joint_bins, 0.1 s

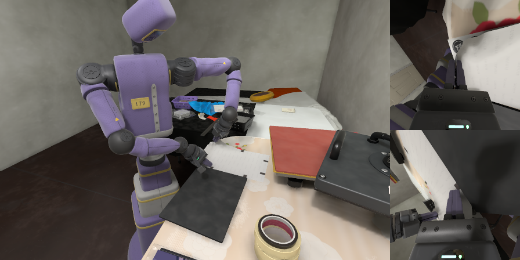R joints 49 -7 -113 83 -158 31 -59, 157 222 16, 0 71 -70, 0 -70 -71, 0. L joints 64 102 -122 123 77 -58 127, 35 318 57, -47 -13 -88, 84 24 -48, 2. Torso joints 367. Camera 813 -92 519, -85 33 -42, 37 93 -3

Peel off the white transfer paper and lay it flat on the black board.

128 128 128 128 128 128 128 0 129 142 132 135 126 131 130 0 128
